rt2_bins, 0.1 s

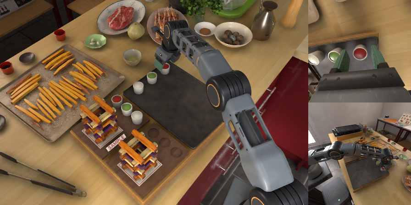R 601 -402 100, 26 -6 -96, -25 -97 -1, 58. Camera 196 384 930, 31 -54 -78, -87 -49 -1

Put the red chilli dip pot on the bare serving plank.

0 128 128 127 128 128 128 97
